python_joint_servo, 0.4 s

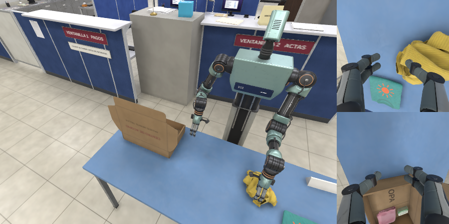R joints -13 19 134 17 -103 14, 381 -278 178, 28 0 -96, 96 0 28, 50, tips 0 -34 145, 12 33 147, -12 33 147. L joints 25 -7 79 -6 -89 1, 603 187 119, 25 0 -97, -97 1 -25, 55, tips 0 36 145, 12 -36 147, -12 -35 146. Torso joints 829. Base. Camera 1194 -53 1122, -66 -35 -67, -45 89 -2
right.servo_j([-0.228, 0.336, 2.345, 0.303, -1.799, 0.237])
right.gripper.move(0.050)
right.move_thumb(0.000, -0.034, 0.145)
right.move_index(0.012, 0.033, 0.147)
right.move_middle(-0.012, 0.033, 0.147)
left.servo_j([0.429, -0.119, 1.379, -0.113, -1.559, 0.015])
left.gripper.move(0.055)
left.move_thumb(0.000, 0.036, 0.145)
left.move_index(0.012, -0.036, 0.147)
left.move_middle(-0.012, -0.035, 0.146)
torso.move(0.829)
base.move(0.000, 0.000, 0.000)

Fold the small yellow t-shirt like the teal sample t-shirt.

right.servo_j([-0.219, 0.336, 2.332, 0.306, -1.797, 0.235])
right.move_thumb(0.000, -0.034, 0.146)
right.move_index(0.012, 0.032, 0.147)
left.servo_j([0.439, -0.120, 1.360, -0.114, -1.552, 0.017])
left.move_thumb(0.000, 0.037, 0.145)
left.move_middle(-0.012, -0.035, 0.147)
base.move(-0.001, 0.000, 0.000)
